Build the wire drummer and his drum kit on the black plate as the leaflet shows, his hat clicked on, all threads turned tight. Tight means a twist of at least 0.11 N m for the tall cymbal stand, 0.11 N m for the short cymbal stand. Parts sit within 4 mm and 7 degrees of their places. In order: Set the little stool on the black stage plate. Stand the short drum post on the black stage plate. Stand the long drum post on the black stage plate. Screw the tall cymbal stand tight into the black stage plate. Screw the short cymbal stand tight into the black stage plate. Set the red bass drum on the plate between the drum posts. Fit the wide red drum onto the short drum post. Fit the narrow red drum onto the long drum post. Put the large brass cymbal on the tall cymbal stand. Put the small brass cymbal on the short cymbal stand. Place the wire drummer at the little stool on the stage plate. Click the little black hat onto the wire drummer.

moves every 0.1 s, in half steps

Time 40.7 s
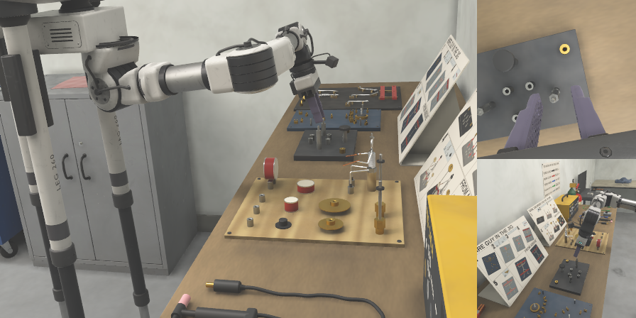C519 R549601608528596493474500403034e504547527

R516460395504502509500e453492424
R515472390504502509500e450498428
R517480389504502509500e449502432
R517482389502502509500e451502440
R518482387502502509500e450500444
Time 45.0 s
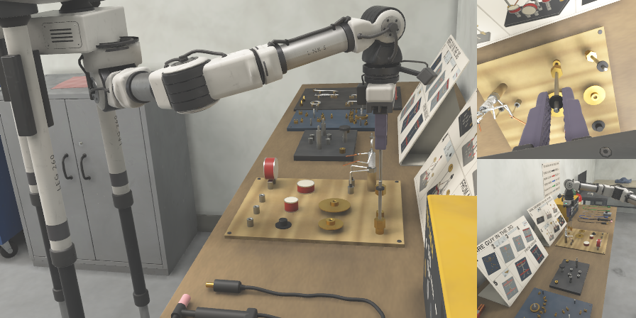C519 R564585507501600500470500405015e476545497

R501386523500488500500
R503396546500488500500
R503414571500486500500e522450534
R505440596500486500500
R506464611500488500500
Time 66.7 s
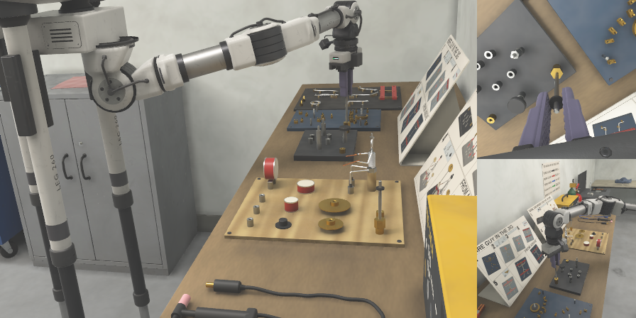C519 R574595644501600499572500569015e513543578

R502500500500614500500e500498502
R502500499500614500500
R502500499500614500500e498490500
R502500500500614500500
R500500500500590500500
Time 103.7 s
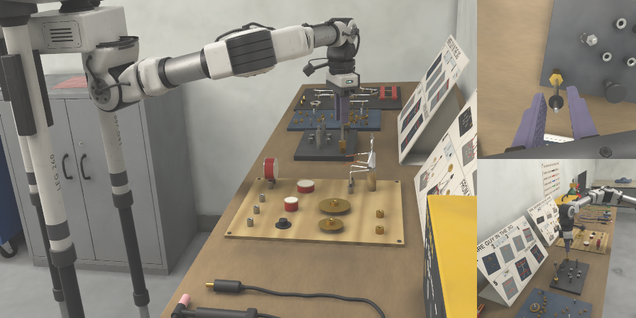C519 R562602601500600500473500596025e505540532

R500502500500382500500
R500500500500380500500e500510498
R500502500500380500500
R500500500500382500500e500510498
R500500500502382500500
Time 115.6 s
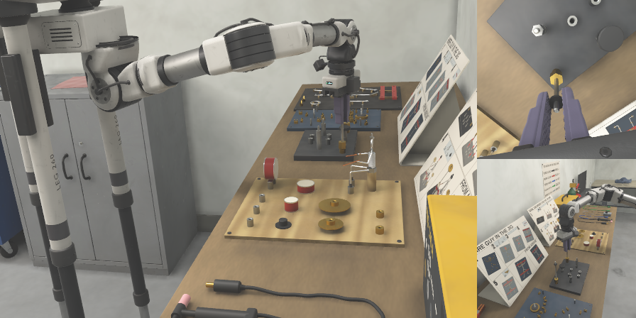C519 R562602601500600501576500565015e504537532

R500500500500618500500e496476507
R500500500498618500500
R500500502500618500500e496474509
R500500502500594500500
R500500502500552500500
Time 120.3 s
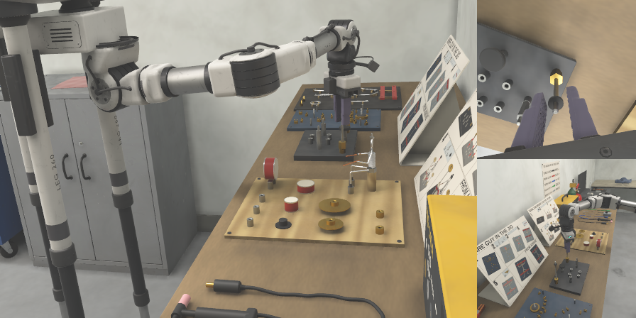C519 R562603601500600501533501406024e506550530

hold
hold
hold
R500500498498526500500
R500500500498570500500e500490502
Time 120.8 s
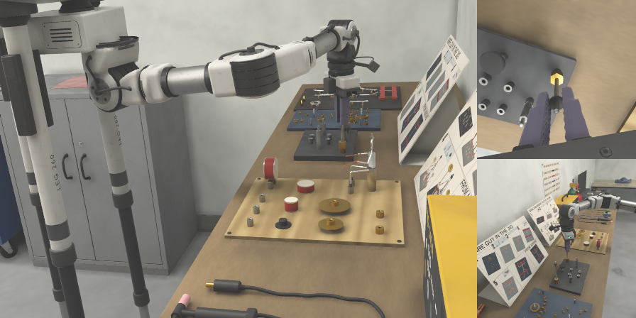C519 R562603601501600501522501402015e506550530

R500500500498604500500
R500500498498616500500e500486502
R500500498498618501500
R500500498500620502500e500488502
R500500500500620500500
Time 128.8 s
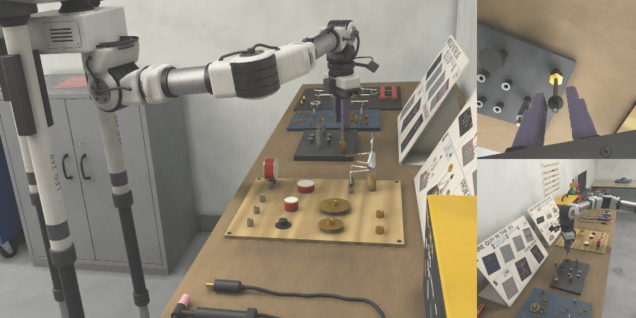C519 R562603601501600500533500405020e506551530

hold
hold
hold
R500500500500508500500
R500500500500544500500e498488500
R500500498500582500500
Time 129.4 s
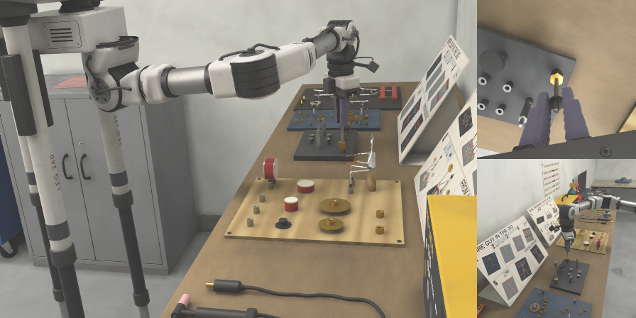C519 R562603601501600501522500402015e506550530

R500500498500604500500
R500500498500610502500e501496502
R500500498500610502500
R500500498498610501500e500488502
R500500498498610500500
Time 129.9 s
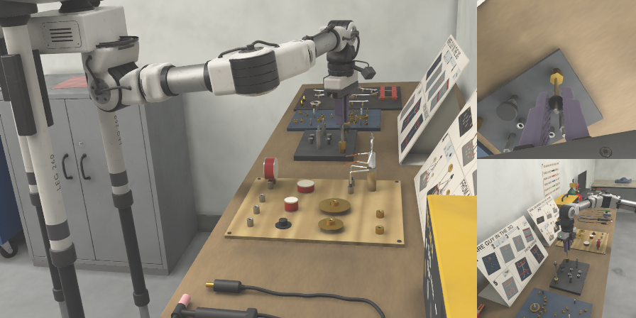C519 R562603601500600501435501424015e506549530

R500500498498612500500e500488502
R500500498498612500500e498484501
R500500498500612502500
R500500498500610502500
R500500498500610502500e500488502
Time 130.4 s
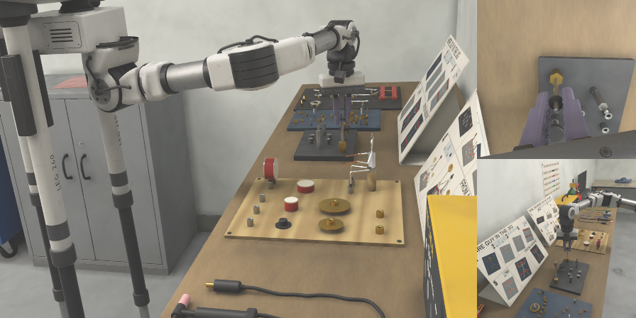C519 R562603601500600500400500510015e505547531

R500500498498610501500
R500500498498612500500e498484501
R500500498500612500500
R500500498500610500500e496484499
R500500498500610502500
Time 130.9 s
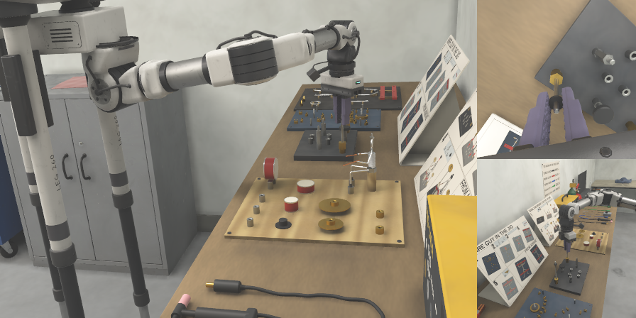C519 R562603601500600500451500587015e505543531

R500500500500610502500
R500500500498612500500e498486501
R500500500498610500500
R500500500500610500500e497480503
R500500500500608502500
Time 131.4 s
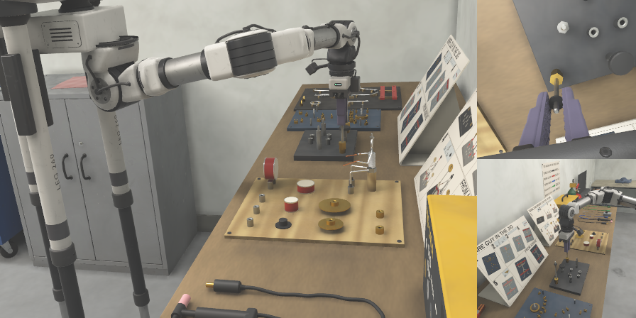C519 R562603601500600500543500590015e504540532

R500500500500594500500
R500500500500578500500e498486501
R500500500500568500500
R500500500500566500500
R500500502500566500500e499484506
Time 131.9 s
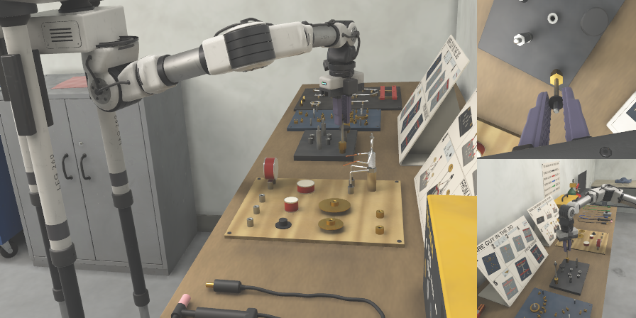C519 R562603601500600501591500542015e504537532

R500500500500568500500
R500500500500568500500
R500500500500566500500
R500500500500566500500
R500500500500564500500e499484506
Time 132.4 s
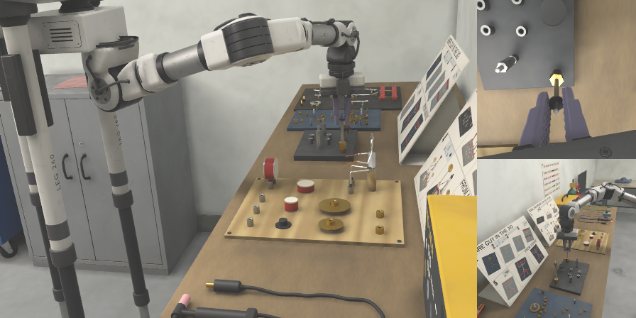C519 R562603601501600501599500486015e503534533

R500500500500542500500
hold
hold
hold
R500500500500516500500
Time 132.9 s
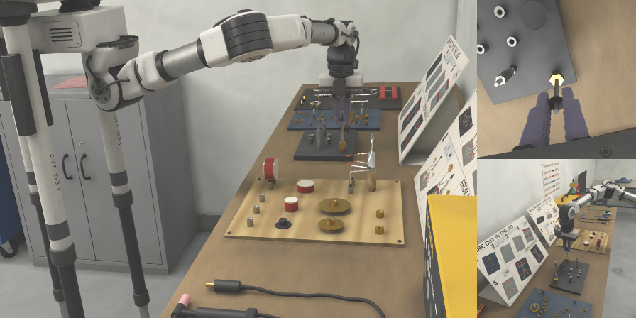C519 R562603601501600501595500468015e503532533

R500500500500530500500
R500500500500526500500
hold
hold
hold
R500500500500502502515
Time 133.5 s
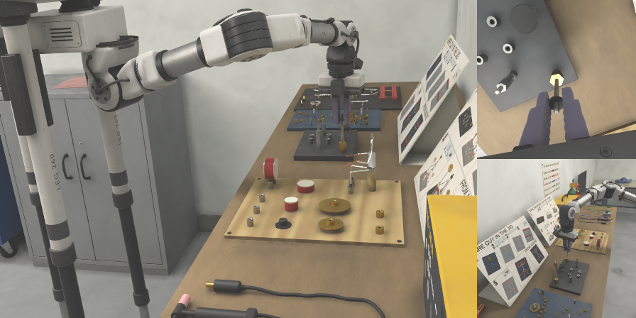C519 R562603601501600501589500455015e503532533

hold
hold
R500500500500500500500
hold
hold
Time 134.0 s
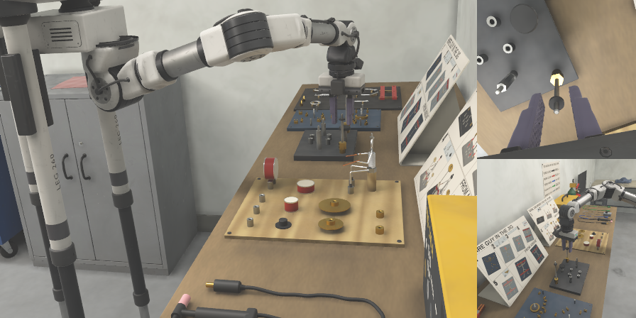C519 R562603601500600501589500454030e503532533

hold
hold
R500476500
R500454500500496500539
R499444498500478498500e488472499
R493452494499454496500
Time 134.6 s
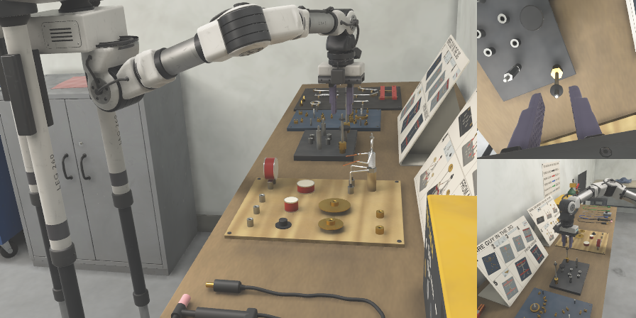C519 R562595600501600501593499463030e502529533

R485464486497432495500
R476476480497420495500e486512464
R470488472497416495500e487528453
R468494471497414497500e483526453
R468498471495414497500e481512460
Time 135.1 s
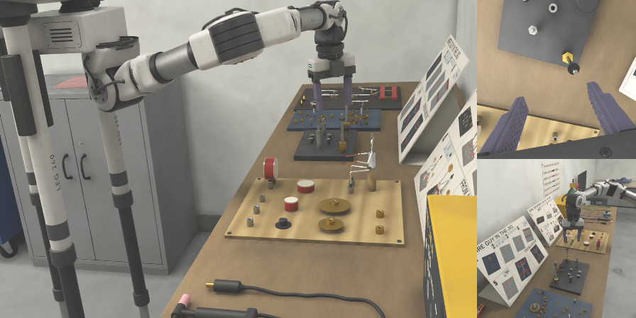C519 R555590595505600500595495532069e498531525

R467500473493414496500
R468502471493414496500
R466506471493414496500e477512461
R468506471493414496500e474510463
R468506471490414498500e476510465
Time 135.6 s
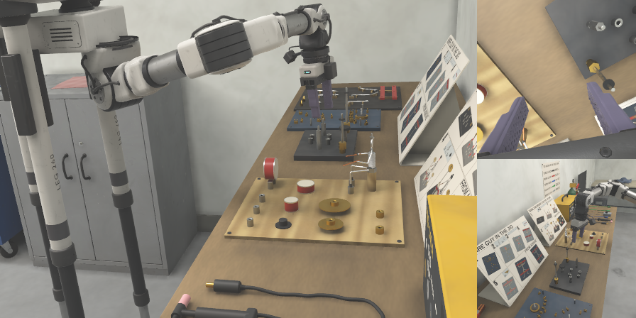C519 R547591588510599499547496588069e492534515

R468506471490416498500e475512467
R468506471488416497500e473510467
R468508471488414497500e473510469
R467506473488414499500e473512469
R467506473486414499500e473512469
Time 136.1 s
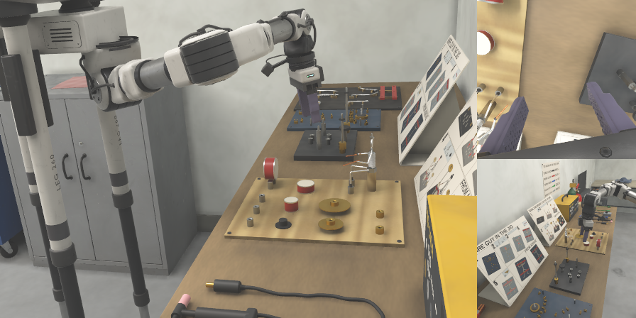C519 R538593580514599497468507594069e484537505

R468508471486416499500e470510470
R468506471486416499500e468510470
R468508471484416498500e468512471
R470506472484414498500e466510471
R468508471484414500500e465508473
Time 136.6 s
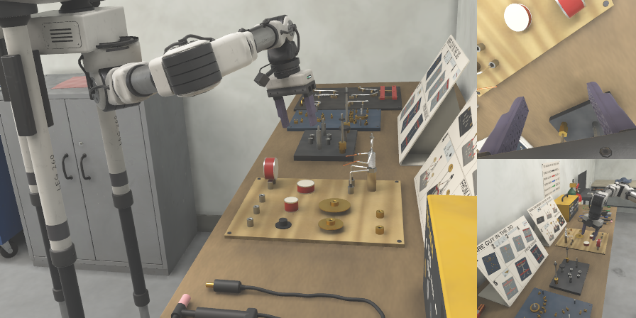C519 R531594574518598496417518553069e477539499

R468506471482416500500e464506472
R468506471482416500500e463508474
R468506471480416499500e461508474
R468506471480416499500e461508476
R467508473479416501500e459506475
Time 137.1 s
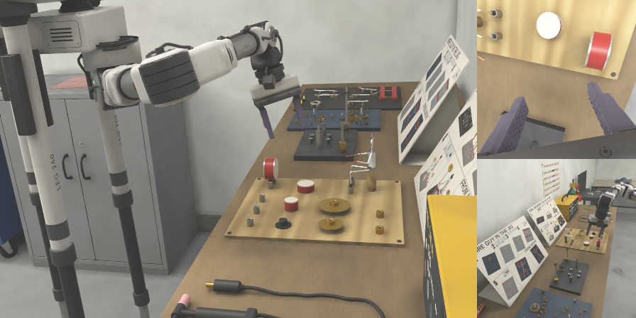C519 R522596567523597494404521480069e467541492

R469510474479416501500e458508477
R470512472477416501500e454506476
R470514472477418501500
R469518474475418500500
R473522477475420500500
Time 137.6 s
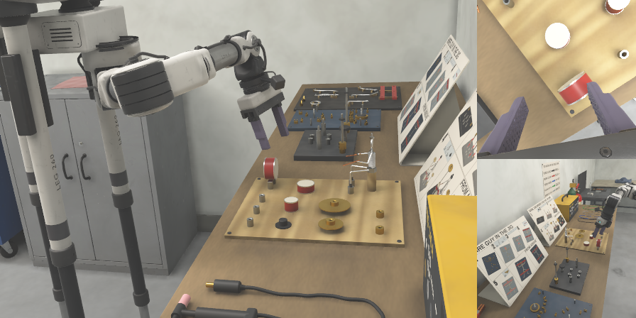C519 R515600561528596493443511419069e456544486

R480528483477428501500e466510486
R488530489481440502500e479502493
R495520495489464501500
R499508498496486501500
hold
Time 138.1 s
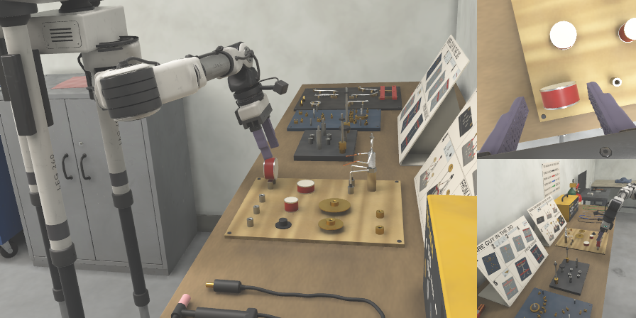C519 R512604559529595493474500403069e451545484

hold
hold
R498518500
R496536499
R498550500
R500552500
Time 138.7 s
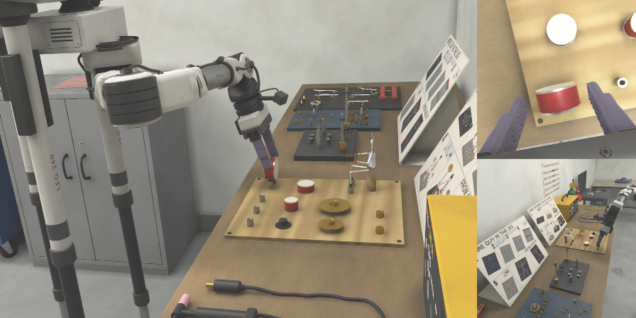C519 R512612558529595493474501403069e451548484

R500542500
R500528500
R500514500
hold
hold
R500498500500500500460
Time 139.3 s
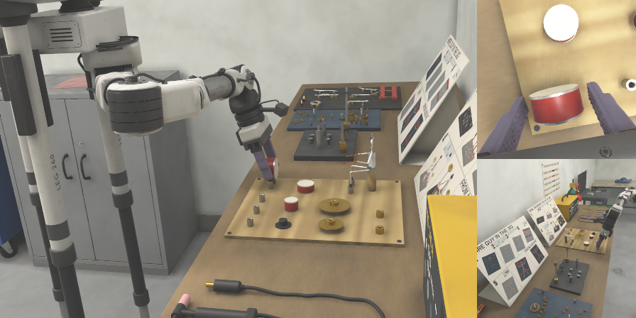C519 R512617558529595493474501403069e452552484

R500498500500500500460
R500500500500500500460
hold
R500500500500500500460
R500500500500500500460
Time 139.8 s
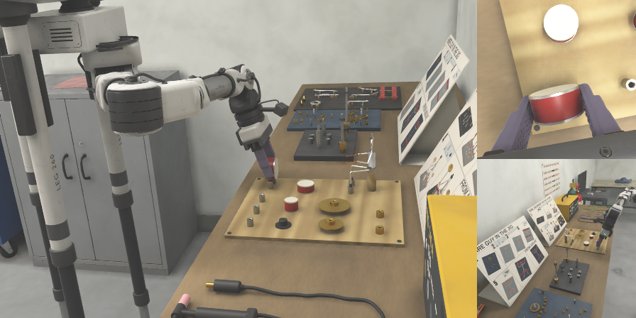C519 R512617559529595493474501403051e452552484

R500500500500500500490
R500500500500500500490
R500500500500500500490
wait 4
R500484500
R501464502
R504442509
R509428521
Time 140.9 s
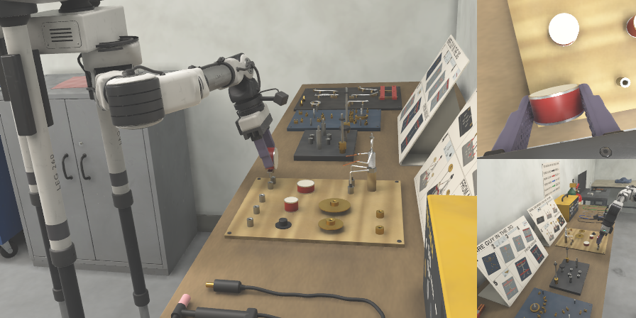C519 R513607560529595493474501403051e454547485

R521428547e553452526
R534438572
R541460591
R546478598
R547492600e606482578
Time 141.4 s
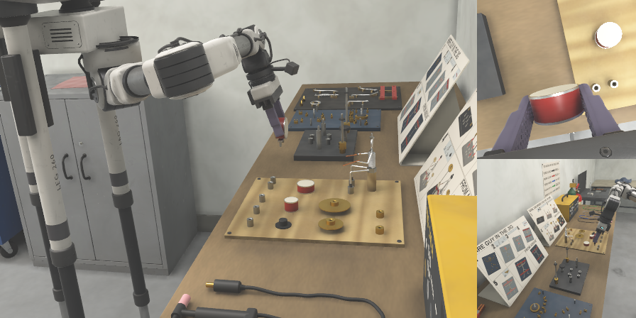C519 R522598579529595492474500403051e473540496

R547496602e599484584
R547498602e590490586
R547500602e583496590
R547500602e574498592
R547500602e565500594
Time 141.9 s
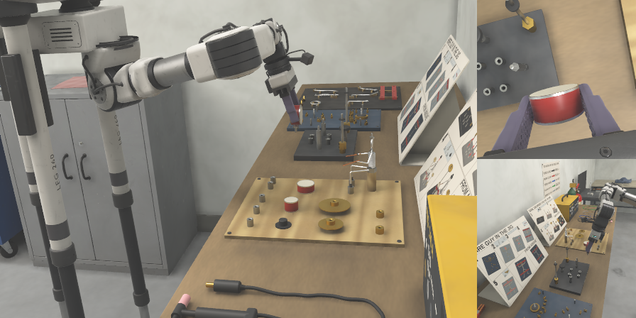C519 R534598605529595492474500403051e496537519

R547504600e558504597
R546512598e551508595
R543528591e543516591
R538544579
R524552551
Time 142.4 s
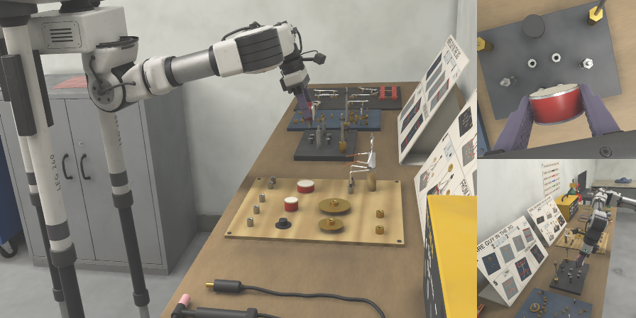C519 R544604627529595492474500403051e509540542

R510550525
R503532505
hold
hold
hold
R500500500
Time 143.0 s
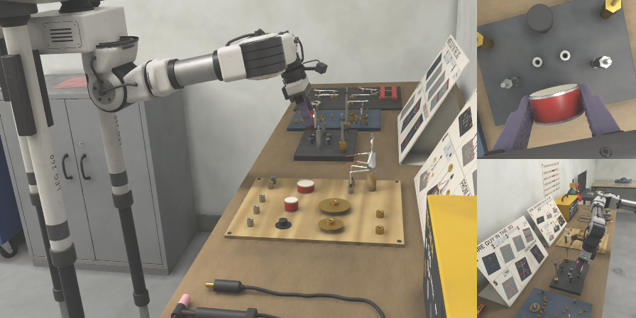C519 R545609629529595493474500403051e511545545

R500504500
R500508500
R500510500
R500510500
R500510500
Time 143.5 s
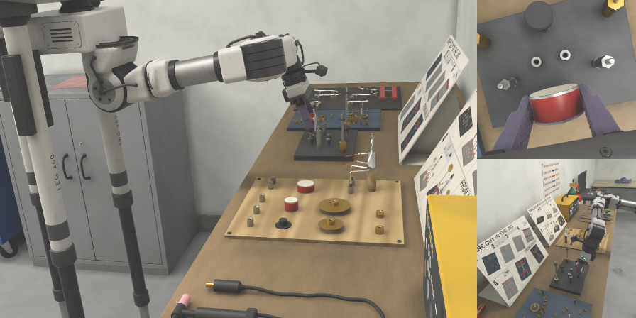C519 R545612629529595493474500403051e511546545

R500510500
R500510500
R500510500
R498510500
R498508500
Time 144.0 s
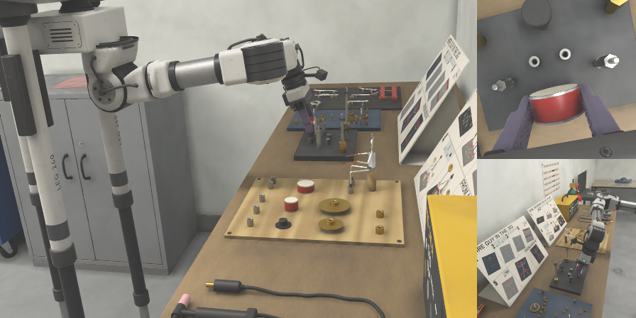C519 R545614629529595493474500403051e511547545

R500506500
hold
hold
hold
R500500500500500500515
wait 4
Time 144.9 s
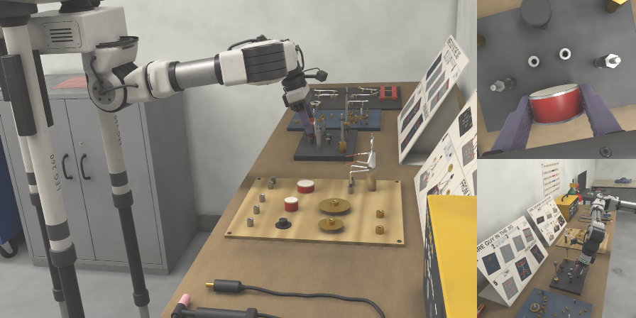C519 R545615629529595493474500403060e511548545

hold
hold
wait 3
R500478500e497480497
R499454498
R498432491
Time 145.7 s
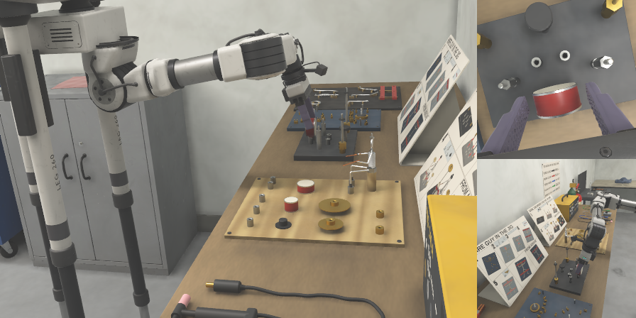C519 R545609628529595493474500403066e511545545

R495430480
R493446447
R487470412e463480415
R484494391500498500500e452488395
R482506388e446500394
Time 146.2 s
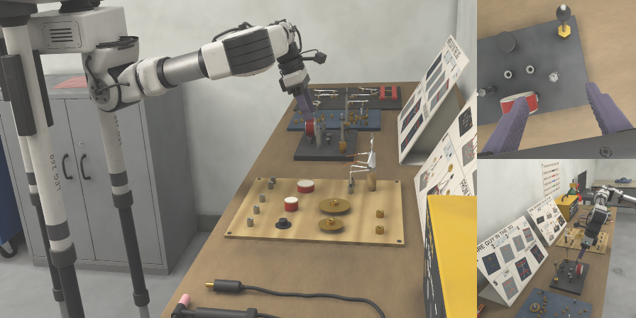C519 R542600610530595493475501403066e503539530

R482516388500498500500e441506399
R482518388e434510401
R482518388e428508408
R482518388498500500500e423510413
R482518388e415508417
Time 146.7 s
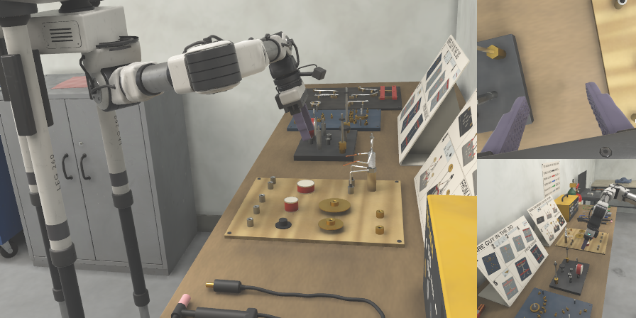C519 R537604582530595493476501403066e486541506

R482518388500498500500e408512422
R482518388500498500500
R482520388
R481526392
R483532401500498500500e408516455
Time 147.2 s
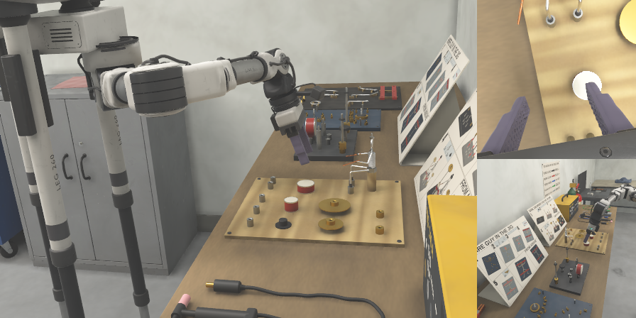C519 R532610555531595494477501403066e462546489

R489538429e437516472
R494540459
R498528485
hold
hold
hold
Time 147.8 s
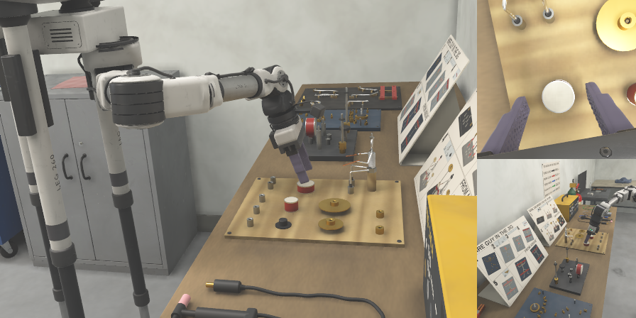C519 R531616547531595494478501403066e453549484

R500520500498500500500
R500538500
R500542500
R500530500
R500516500
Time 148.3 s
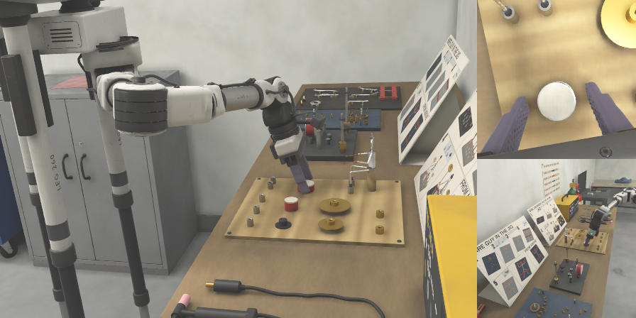C519 R531623547531595493478501403066e454553484

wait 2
R500500500500500500460
R500500500500500500460
R500500500500500500460
hold
R500500500500500500460
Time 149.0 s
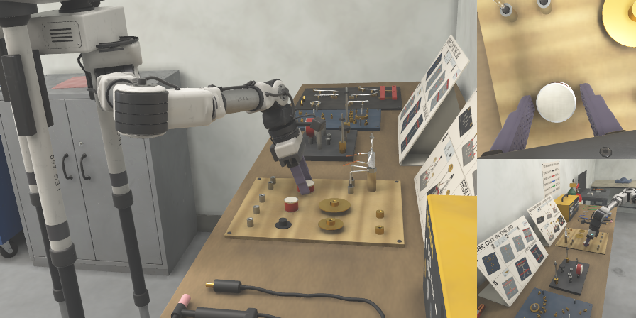C519 R531624547531595493478501403046e454553484

R500500500500500500460
R500500500500500500490
R500500500500500500490
R500500500500500500490
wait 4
R500476502
R501450504500498500500
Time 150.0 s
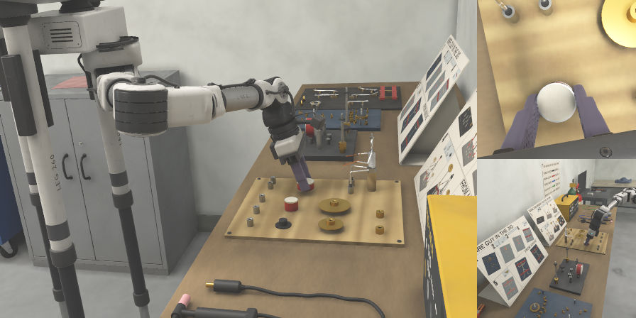C519 R531621548531595493478501402039e454553485

R504420516500496500500
R508408533500494500500e517448513
R514412559500494500500
R521430581500494500500
R526456601500492500500
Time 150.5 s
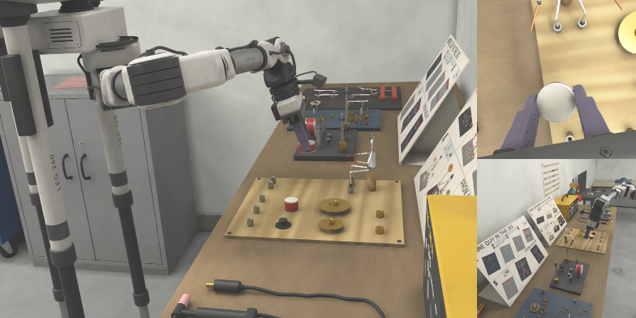C519 R535601561531595495483500402039e462542489

R528478610500492500500e597480559
R530492612500494500500e597484567
R530498612500494500500e593490573
R529500614500492500500e588496577
R529500614500492498500e581500580
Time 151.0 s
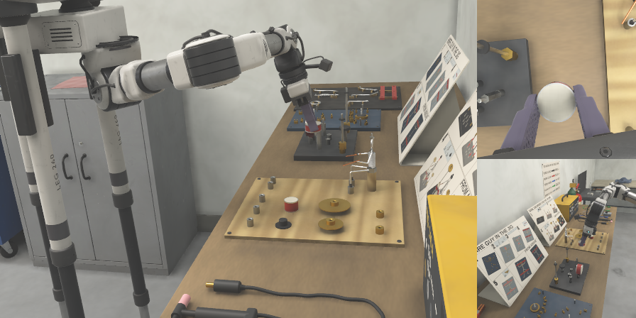C519 R542600589531595496489500401039e486538506

R528500612500494498500e575500587
R528498612502494499500e568500591
R530498612502492500500e561500593
R530500612500492500500
R530500612500494498500
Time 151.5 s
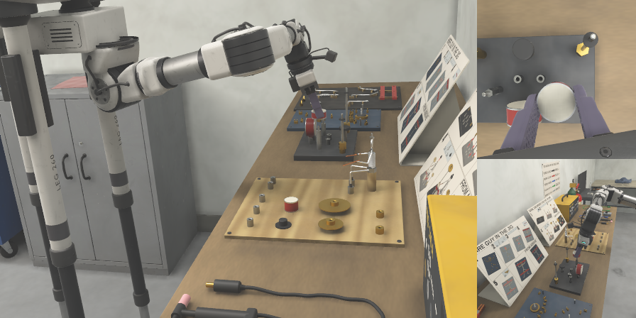C519 R550600617532595498495500400039e503539530

R527502614500494498500
R526512610500494498500e537510602
R525522601500492500500e530516596
R519532573e519518566
R511538540
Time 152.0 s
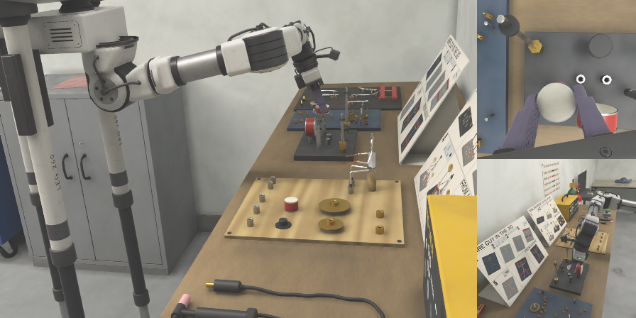C519 R556605641532595499499500400039e512543554

R505528514500498498500
hold
R500500500
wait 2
R500502500
R500506500501500502500
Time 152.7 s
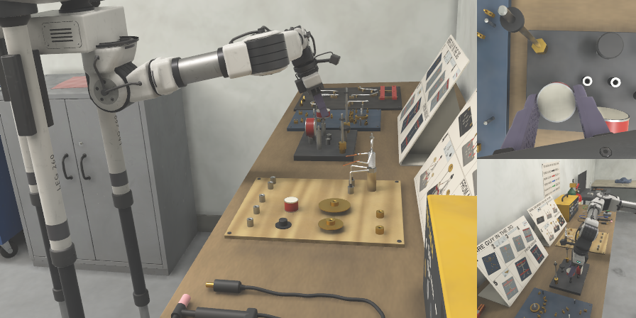C519 R556607641532595500500500400039e513545555

R500510500
R500510498
R500510498
R500510500
R500512500
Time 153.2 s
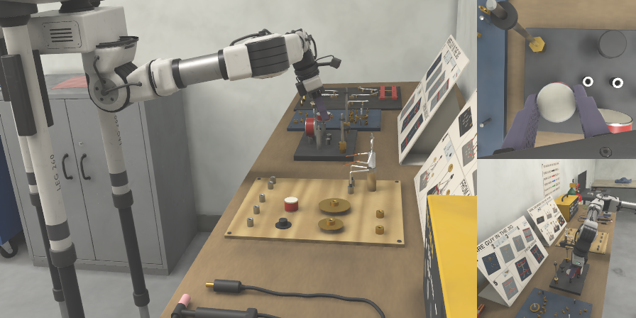C519 R556610641531595501500500400039e513546555

R500510500
R500510500
R500510500
R500508500
hold
